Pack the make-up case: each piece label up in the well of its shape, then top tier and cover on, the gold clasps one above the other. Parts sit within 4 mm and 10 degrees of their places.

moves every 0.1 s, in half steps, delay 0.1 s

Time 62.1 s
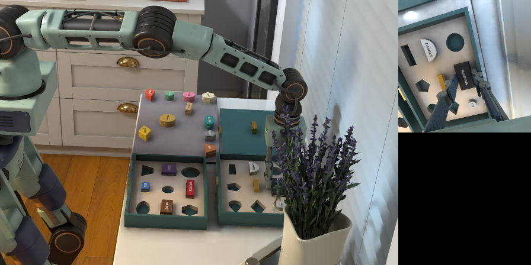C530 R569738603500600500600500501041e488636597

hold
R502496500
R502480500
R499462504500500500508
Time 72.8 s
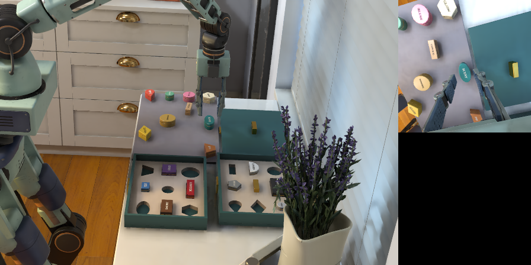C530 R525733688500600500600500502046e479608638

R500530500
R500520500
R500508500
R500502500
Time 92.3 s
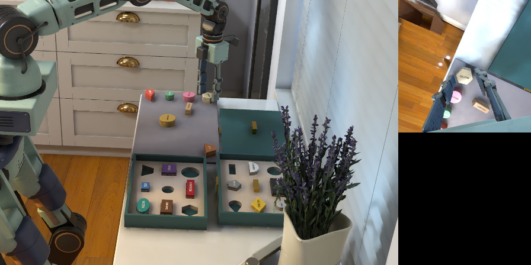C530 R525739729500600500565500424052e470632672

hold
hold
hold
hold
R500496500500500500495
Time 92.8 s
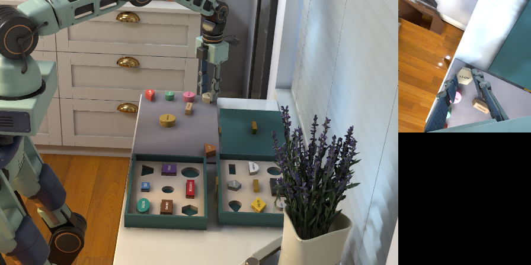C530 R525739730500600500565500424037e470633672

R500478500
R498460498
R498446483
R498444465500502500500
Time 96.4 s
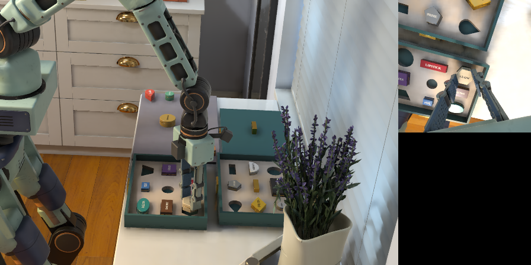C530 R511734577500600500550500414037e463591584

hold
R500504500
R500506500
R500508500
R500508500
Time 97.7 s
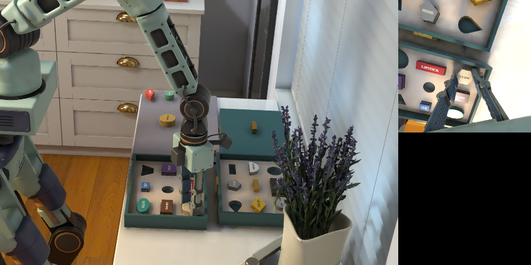C530 R511739577500600500550500414037e465594584

hold
R500502500500500500510
R500502500500500500507
hold
hold
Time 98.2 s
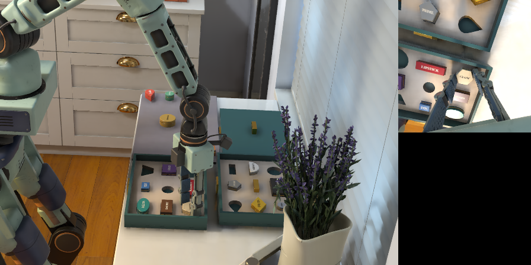C530 R511739577500600500550500414045e465594583

R500488500
R500470500
R498460510
R495462530
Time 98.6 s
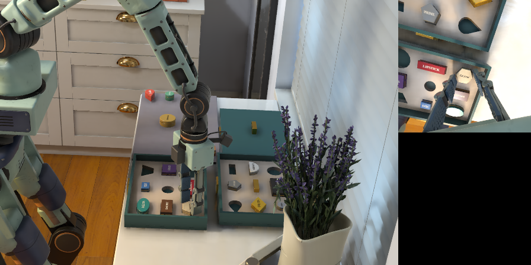C530 R511735577500600500550500414045e463591585

R494472556
R490484582
R488494600
R487498606
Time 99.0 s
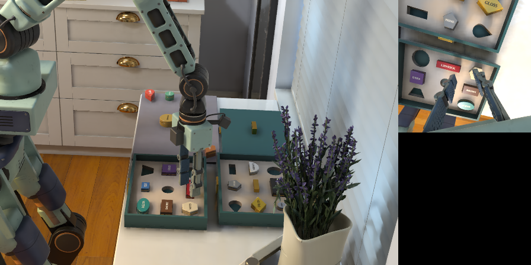C530 R510730588500600500550500414045e462586591

R486500608500498500500
R486502608
R489500606502498500500
R487500606
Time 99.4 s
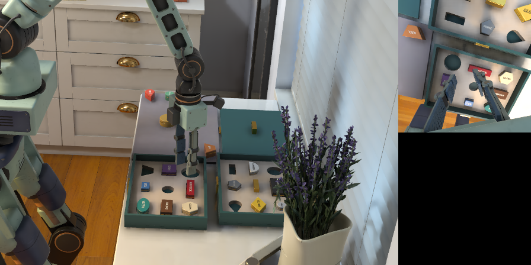C530 R507730614500600500551499414045e463583609

R487500606
R487500606
R487500606502498500500
R487500606
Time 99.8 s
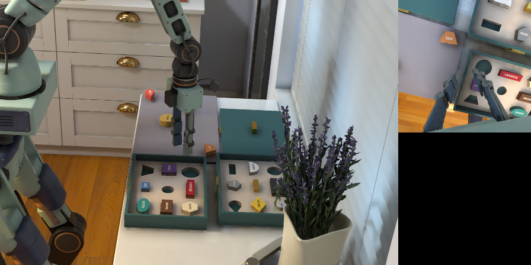C530 R505729634500600500552500414045e463583620

R486500610500498500500
R487500606500498500500
R485500605
R487500604502498500500e495514550
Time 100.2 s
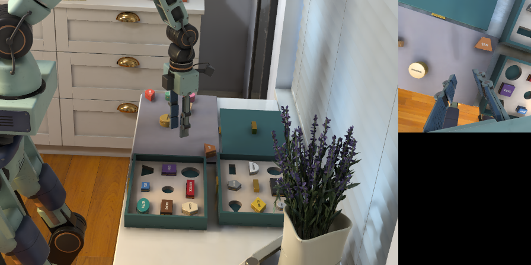C530 R502729660500600500553500415045e462585638

R487500606e495518550
R486500608e494518554
R485500605500498500500
R485500603
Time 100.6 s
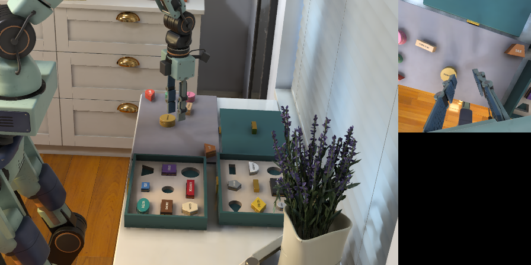C530 R499729681500600500553500415045e461588647

R486500608
R487500606
R487500606502498500500
R487500604
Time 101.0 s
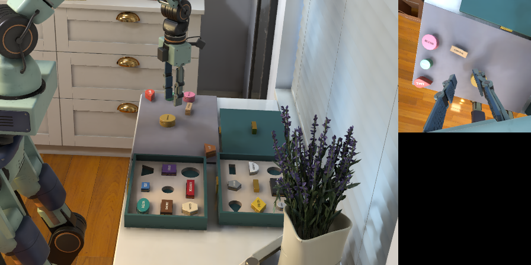C530 R496729706500600499554500416045e458596663

R487502593
R490506582
R492510562
R496514536
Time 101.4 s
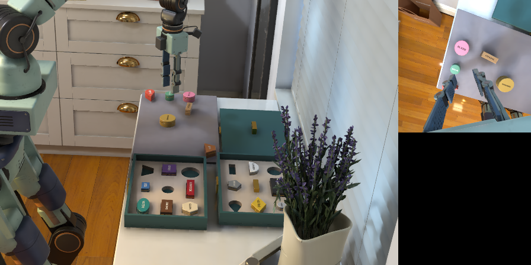C530 R494730724500600500555500416045e456602671

R498514516
hold
hold
hold
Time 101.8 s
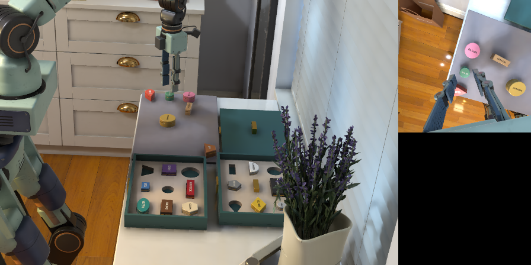C530 R493732729500600500555500416045e456605674

hold
R502510500500504500500
R502522500500506500500
R502530502500504500500
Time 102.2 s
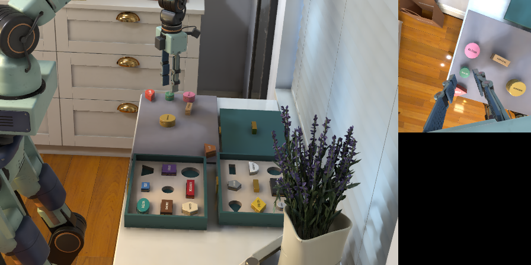C530 R494734729500600500553500415045e457607674

R500528502
R500520500
R500510498
hold
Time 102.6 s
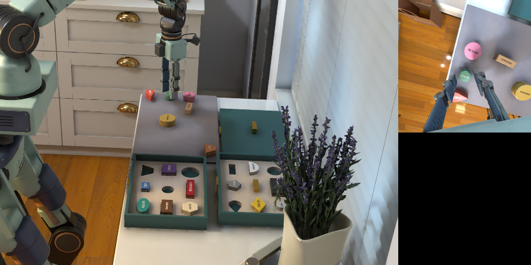C530 R494739729500600500553500415045e457610676

hold
hold
R502500500500500500479
hold
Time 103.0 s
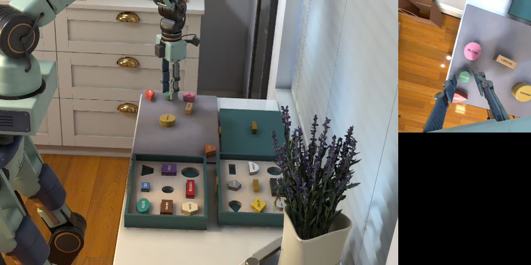C530 R494739729500600500553500415043e457610676

R500500500
hold
hold
hold
R500488500
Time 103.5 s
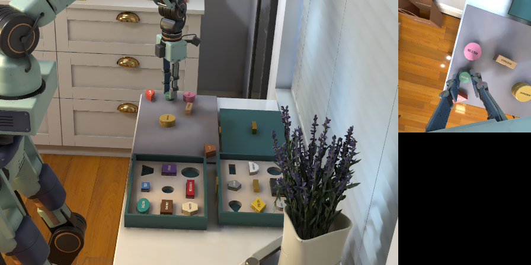C530 R494739729500600500553500415029e457610676

R500468500
R500452492
R499444477
R501452449
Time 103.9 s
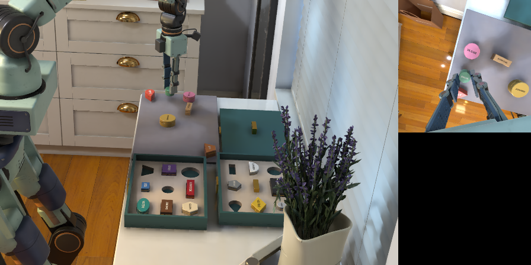C530 R494732728500600500553500415029e456603672

R504470419
R504488398
R504496390
R504500390
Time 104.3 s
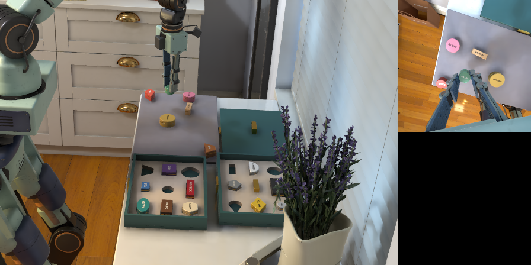C530 R494726710500600501552501415029e456591660

R505502386498498500500
R504500388
R503500388
R503500388498498502500
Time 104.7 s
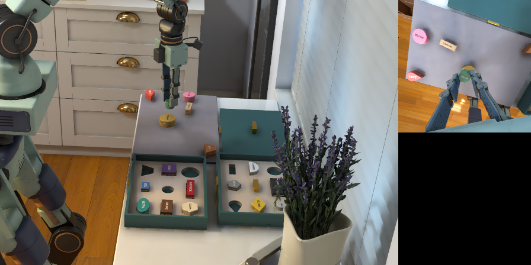C530 R495726686501600501553500415029e457584648

R504500388
R504500390
R504500390
R504500390500498500500
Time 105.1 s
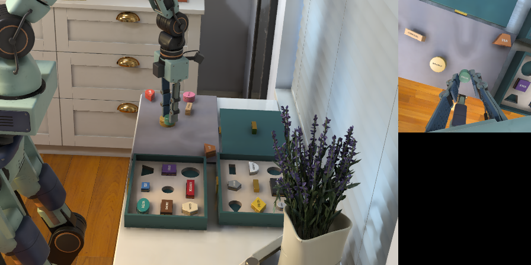C530 R495726661500600500554500416029e458580634

R504500388
R505500386
R505500386
R505500386498500500500
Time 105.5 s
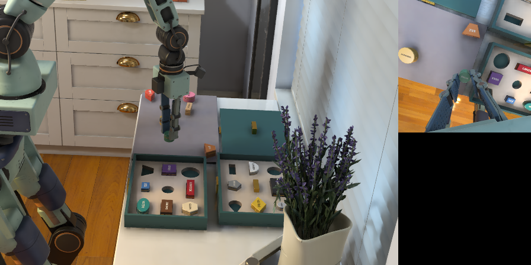C530 R496726637500600501555501416029e458578619

R504500388
R504500390498498500500
R504502390
R504512400
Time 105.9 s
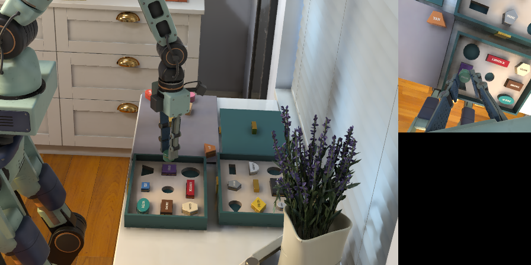C530 R497726613500600501556500417029e457578604

R502526418
R502534447
R501532476
R501522494
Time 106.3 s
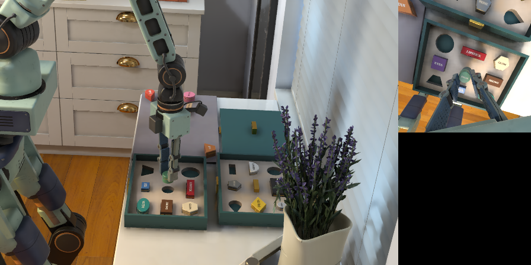C530 R497731598500600501556501417029e459582597

R500510500
hold
hold
R500502500
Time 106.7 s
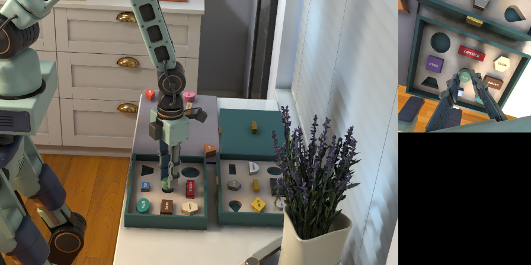C530 R497734598500600500556500417029e461584597

R500506502
R502508502
R502510500
R500510500
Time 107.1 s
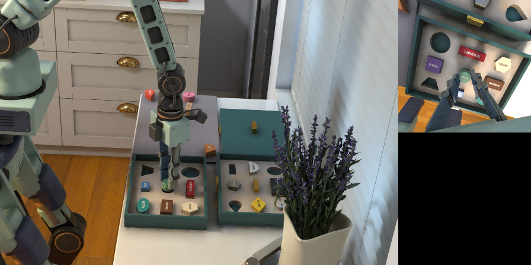C530 R497735598500600500556500417029e462585597

R500508500
R500508500
R500508500
R500508500
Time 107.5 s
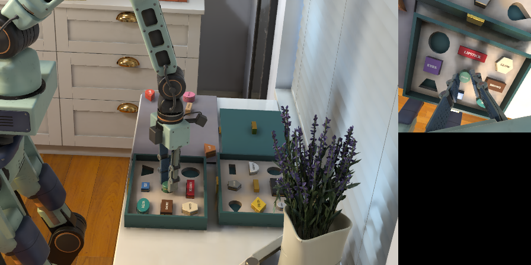C530 R497737598500600500556500417029e463586597

R500510500
R500508500
hold
R500500500
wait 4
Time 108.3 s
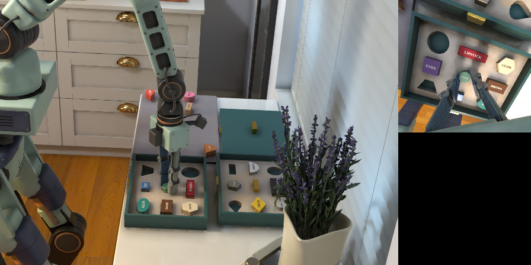C530 R497738598500600500556500417029e464587597

hold
R500500500500500500510
R500500500500500500507
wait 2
R500494500
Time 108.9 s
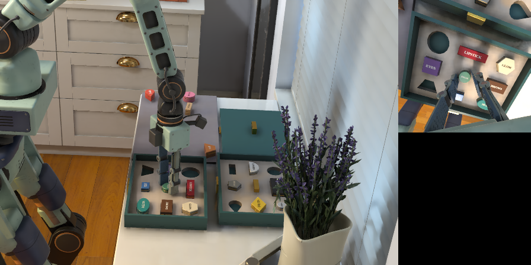C530 R497738598500600500556500417036e464587597

R500478500
R499464506500500500526
R500460520
R499470543
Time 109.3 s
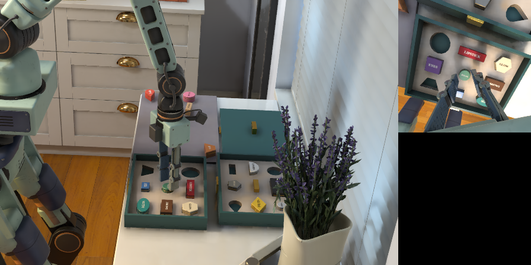C530 R497733599500600500555500417039e460582598

R496482571
R496492591
R495498603
R495500605500502500500
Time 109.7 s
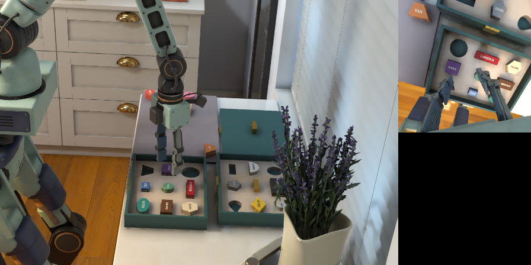C530 R496729615500600500556500417062e460580611

R495500605
R495500603
R496500602502500500500
R495500603
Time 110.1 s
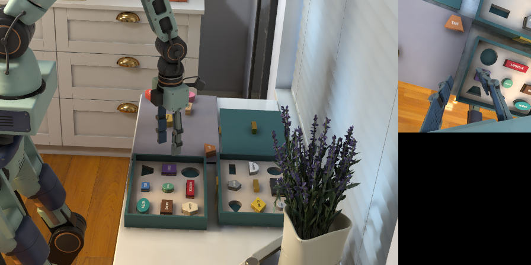C530 R496729637500600499555499416062e460580626

R495500603502502500500
R493500605
R495500605
R496500602
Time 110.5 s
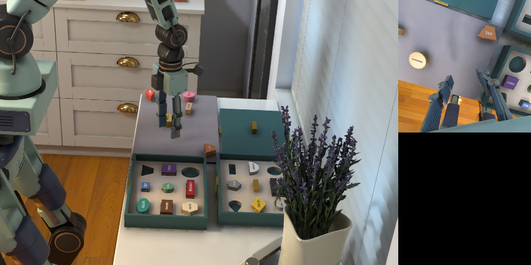C530 R495729660500600500554500416062e459583639

R496500602
R495502597502502500500
R496506583
R497510561
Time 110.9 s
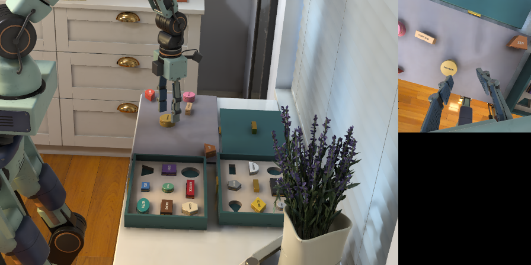C530 R494730681500600500553500415062e458587651

R500514537
R500514516
R501508504
hold
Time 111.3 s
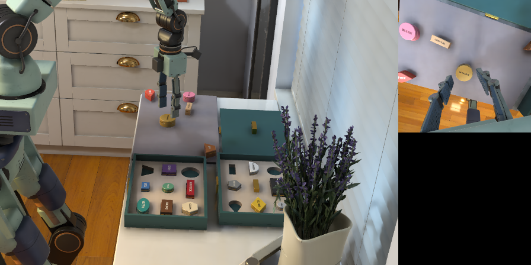C530 R494733688500600500553500415062e458590655

R500500500
hold
R500504500
R500512500
R498522500
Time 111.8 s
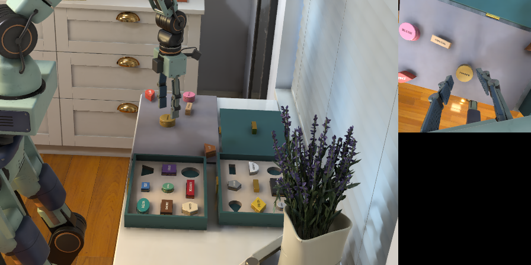C530 R494733688500600500553500415062e459590655

R498528502
R500526500
R500516500
R500506500
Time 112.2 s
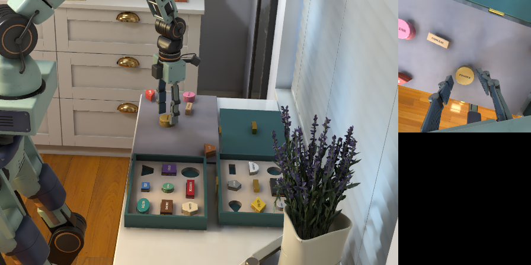C530 R494739688500600500553500415062e461594657

hold
R500500500500500500481
hold
hold
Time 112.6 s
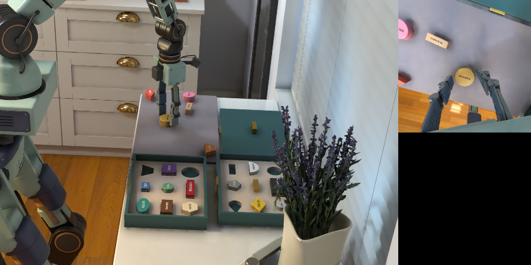C530 R494739688500600500553500415055e461594657

hold
hold
R500486500
R500468498500500500495
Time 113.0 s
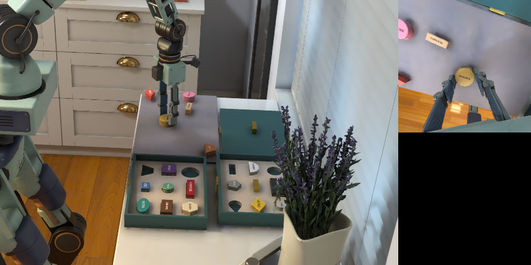C530 R494739688500600500553500415047e461594657

R502452492
R506446483
R512456457
R518472428500498502500
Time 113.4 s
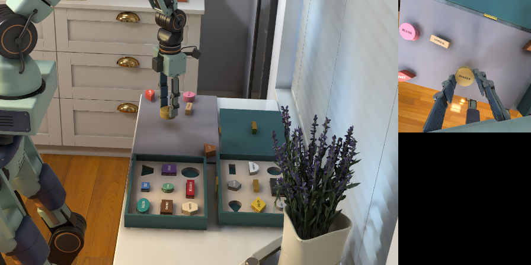C530 R494730687501600501553500415047e457587653

R524486411
R526496403
R526500401498498500500
R529500400
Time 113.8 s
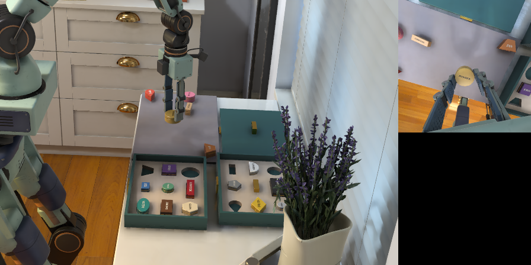C530 R499726666500600501554501416047e459582637

R526500403
R526500403
R527500399
R526500401498498500500
